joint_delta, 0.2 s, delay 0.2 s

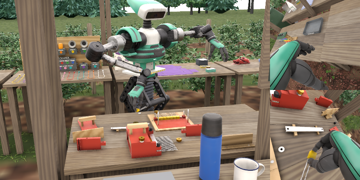R joints 63 86 -98 135 38 -96 143, 274 -384 925, 0 0 -100, 10 -100 0, 7, tips 15 32 124, 16 64 124, 7 44 63, -10 43 56, -22 42 51. L joints 98 74 -86 129 68 -76 57, 440 231 1153, 0 0 -100, -100 0 0, 96, tips 15 12 123, 21 -106 124, 4 -106 125, -13 -107 122, -28 -104 102. Torso joints 365. Base. Camera 1408 -1510 1505, -69 67 -28, 71 71 -3

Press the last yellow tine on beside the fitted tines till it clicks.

R566330504447486487370493t502517494i502483494m500500500r500500500l500500500 L500500500500501501499500 B500500500
